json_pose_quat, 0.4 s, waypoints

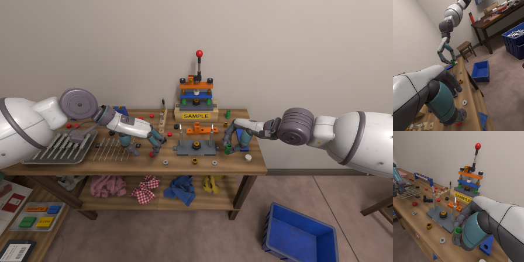R 632 -134 103, -9 41 -91, 94 34 6, 15, tips 22 38 153, 34 73 155, 9 74 154. L 583 184 137, 1 -6 -100, -18 98 -6, 47, tips 21 -24 153, 34 -92 154, 9 -92 154. Base. Head 0 46. Camera 214 -1 619, 69 0 -72, 0 -100 0
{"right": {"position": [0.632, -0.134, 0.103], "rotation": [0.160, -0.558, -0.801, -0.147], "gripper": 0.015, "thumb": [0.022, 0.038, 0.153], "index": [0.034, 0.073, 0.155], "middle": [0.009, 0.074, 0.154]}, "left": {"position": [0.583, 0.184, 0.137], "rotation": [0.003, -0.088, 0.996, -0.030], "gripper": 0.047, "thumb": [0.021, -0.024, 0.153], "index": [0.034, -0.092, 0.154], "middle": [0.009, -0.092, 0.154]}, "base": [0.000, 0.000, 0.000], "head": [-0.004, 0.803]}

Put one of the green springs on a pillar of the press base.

{"right": {"position": [0.668, -0.015, 0.212], "rotation": [0.164, -0.558, -0.802, -0.140], "gripper": 0.001, "thumb": [0.023, 0.052, 0.150], "index": [0.032, 0.067, 0.153], "middle": [0.008, 0.067, 0.152]}, "left": {"position": [0.583, 0.184, 0.136], "thumb": [0.021, -0.025, 0.153]}}
